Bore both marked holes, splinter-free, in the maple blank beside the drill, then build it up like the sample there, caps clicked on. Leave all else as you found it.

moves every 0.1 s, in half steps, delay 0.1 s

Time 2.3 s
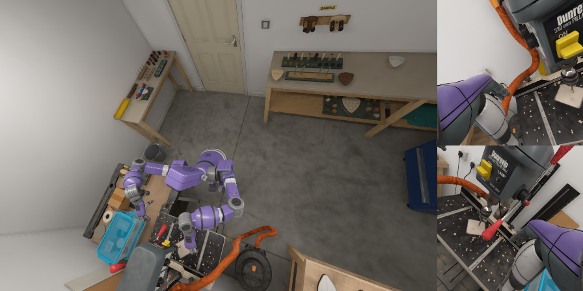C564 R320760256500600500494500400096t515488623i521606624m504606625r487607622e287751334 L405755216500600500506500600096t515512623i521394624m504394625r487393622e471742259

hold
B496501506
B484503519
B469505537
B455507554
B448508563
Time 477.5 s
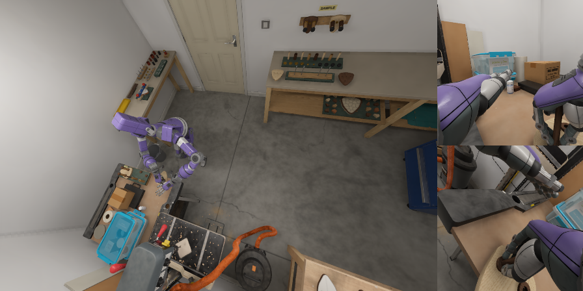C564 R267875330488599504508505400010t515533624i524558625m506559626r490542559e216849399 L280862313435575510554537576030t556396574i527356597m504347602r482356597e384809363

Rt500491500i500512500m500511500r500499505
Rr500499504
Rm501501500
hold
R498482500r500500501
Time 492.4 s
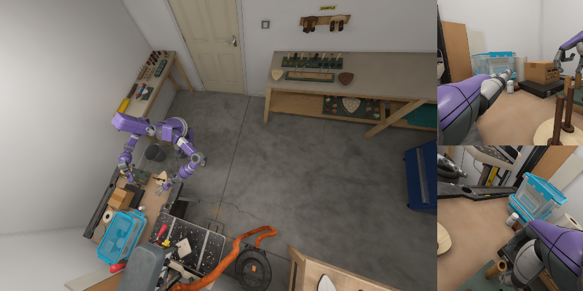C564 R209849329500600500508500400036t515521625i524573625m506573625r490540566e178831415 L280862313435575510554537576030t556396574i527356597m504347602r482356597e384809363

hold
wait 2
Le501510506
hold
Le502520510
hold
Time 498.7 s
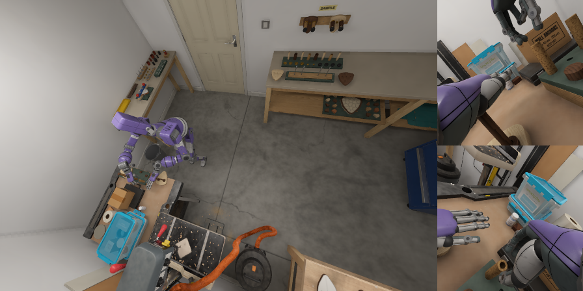C564 R210849329500600500508500400036t515521625i524573625m506573625r490540566e178831415 L242876325480589459539546580030t556396574i527356597m504347602r482356597e330863390

L519454492500504510500e527494482
L540450485505512515500
L557466481514518519500
L567480477517520523500
L573486476519522522500
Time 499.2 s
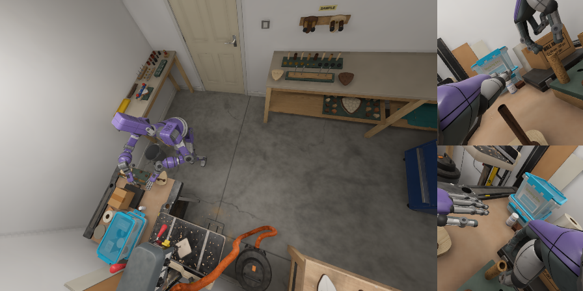C564 R210849329500600500508500400036t515521625i524573625m506573625r490540566e178831415 L250867323468589468541544580030t556396574i527356597m504347602r482355597e346859384

R500504500 L571488477519522522500
R500520500 L570486475519522522500
R502536500 L571490477519522522500
R502548500 L569490477521522522500
R500554502 L569490477521522522500e591384458
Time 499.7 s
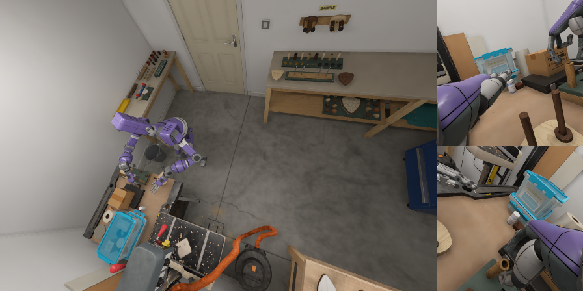C564 R210854328500600500508500400036t515521625i524573625m506573625r490540566e179834417 L268864317447584492549539578030t556396574i527356597m504347602r482356597e373841376

R500546502 L555490480516518519500
R500532500 L545494482514512515500
R500524500 L534496488511508512500
R500516500 L523496491508504507500
hold
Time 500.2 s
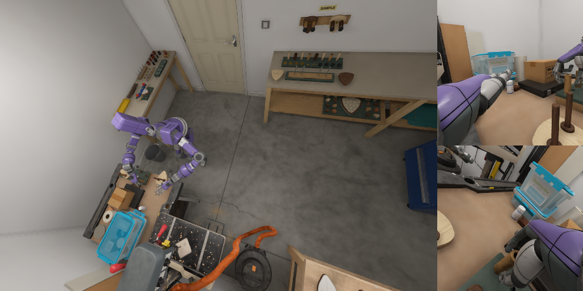C564 R210863329500600500508500400036t515521625i524573625m506573625r490540566e180836419 L280862313436576508554537576030t556396574i527356597m504347602r482355597e384823370

hold
Rt500505500i500497500m500497500
Rt500508500i500495500m500495500
Ri500495500m500495500
Rt500506500i500495500m500495500
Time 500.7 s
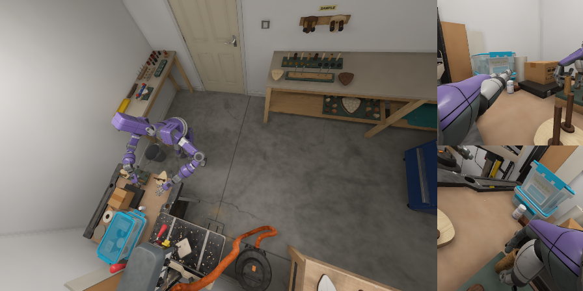C564 R210864329500600500508500400030t515525625i524571626m506571625r490540566e180836419 L281862313435576509554537576030t556396574i527356597m504347602r482355597e384823370

Rt500505500i500495500m500495500
Rt500505500i500495500m500495500
Rt500505500i500494500m500495500
Rt500501500i500494500m500499500
Rt500505498i500498499m500498499
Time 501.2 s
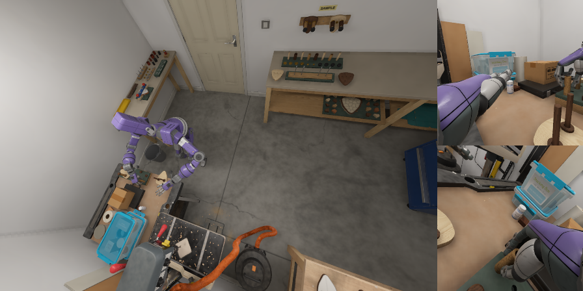C564 R210864329500600500508500400017t515531625i524563626m506564626r490540566e180836419 L280862313435576510554537576030t556396574i527356597m504347602r482355597e384823370

Rt501510497i499498499m500497498r500500497
Rt501509497
Rt501506498r500500497
Rm500497499r500500497
Ri500497499
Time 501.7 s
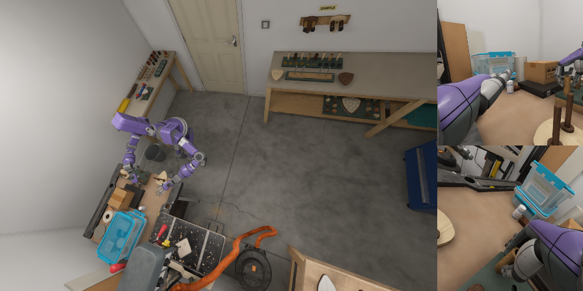C564 R210864329500600500508500400016t515533624i524564626m506564625r490540563e180836419 L280862313435576510554537576030t556396574i527356597m504347602r482355597e384823370

Rr500501498
R500496500r500501498
R500478500
R500454500i499497499
R502432500e487472478
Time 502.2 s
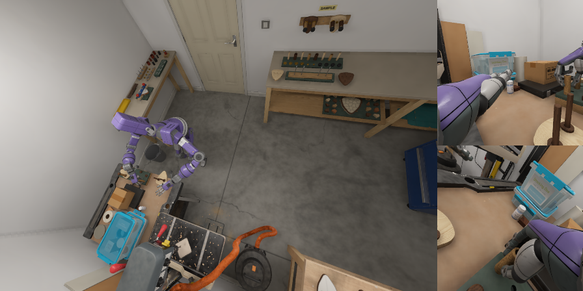C564 R210862329500600500508500400016t515532624i524563626m506564625r490541559e180836419 L280862313435576510554537576030t556396574i527356597m504347602r482355597e384823370

R512420499t501506499r500501499
R541436501
R572458503t501507499
R589482503t500507498i500496499
R595490504r500500499
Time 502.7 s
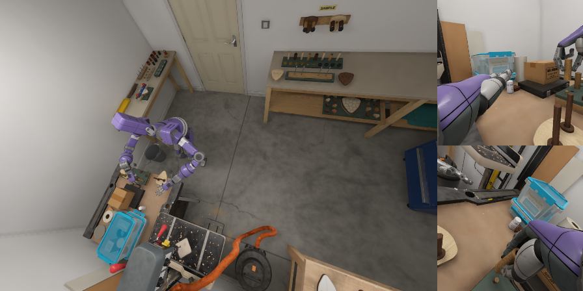C564 R218846329500600500508500400016t515532625i524563625m506564625r490542558e181831411 L280862313435576510554537576030t556396574i527356597m504347602r482355597e384823370

R593494502t500507498m500496499
R593496502t501507498i499496499
R593496502
R595496504
R593494504
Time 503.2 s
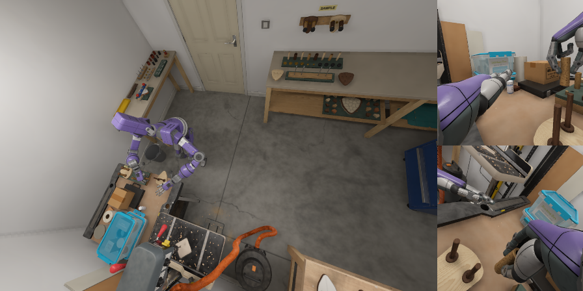C564 R242844330500600500508500400015t515533624i524563625m506564626r490542557e193834398 L280862313435576510554537576030t556396574i527356597m504347602r482355597e384823370

R591494503
R584496502
R570496503e538488467
R541498501e516484478
R515500501
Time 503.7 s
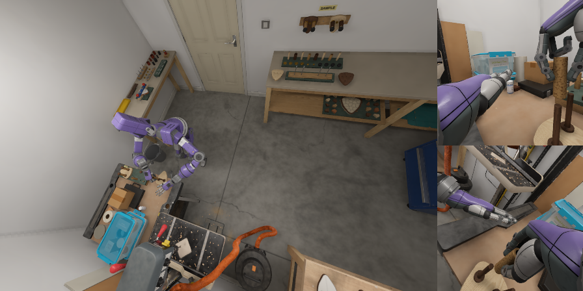C564 R265843330500600500508500400015t515532624i524563625m506564626r490542557e207834388 L281862313435576510554537576030t556396574i527356597m504347602r482355597e384823370

hold
hold
R500510500
R502520500
R502524500
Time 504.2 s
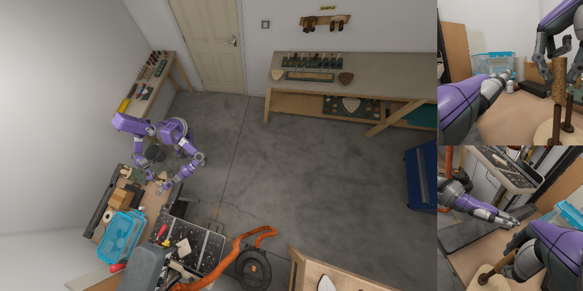C564 R267844330500600500508500400015t515532624i524563625m506564626r490542557e208833387 L280862313435576510554537576030t556396574i527356597m504347602r482355597e384823370

R500526500
R498546500
R498566500
R500574500
R500576500
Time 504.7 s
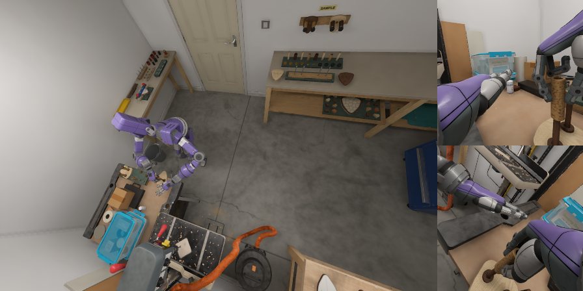C564 R267854330500600500508500400015t515532624i524563625m506563626r490542557e207838391 L281862313435576510554537576030t556396574i527356597m504347602r482355597e384823370

R500562500
R500540500t501506499i499497499m500497499
R500520500t500502500i500499500m500499500
Rt500499500i500501500m500501500
Rt500499500i500502500m500502500
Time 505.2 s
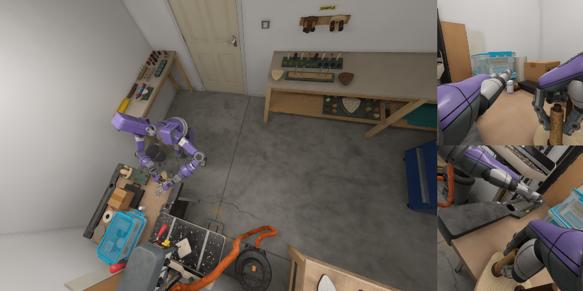C564 R267868330500600500508500400017t515532625i524563626m506564626r490542557e206844397 L280862313435576510554537576030t556396574i527356597m504347602r482355597e384823370

Rt500498500i500502500m500502500
Rt500498500i500503500m500503500
Rt500494500i500505500m500505500r500499501
Ri500504500m500504500r500499505
Ri500502500
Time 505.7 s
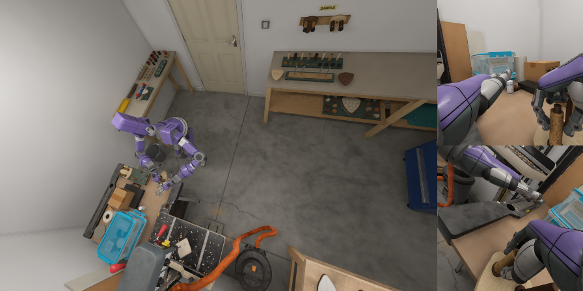C564 R267868330500600500508500400024t515528625i524567626m506568626r490542558e206844397 L280862313435576510554537576030t556396574i527356597m504347602r482355597e384823370

Rr500499506
Rr500499504
Rr500499503
hold
Rr500500501
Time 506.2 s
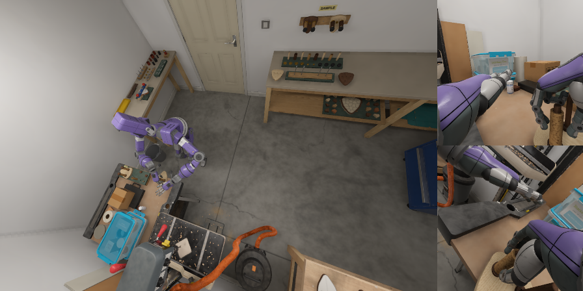C564 R267868330500600500508500400030t515525625i524569626m506570626r490540566e206843397 L280862313435576510554537576030t556396574i527356597m504347602r482355597e384823370

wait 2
R500468500e497484484
R500434500t500498500i500501500m500501500
R494410499t500496500i500503500m500503500
R484408499
R451440502
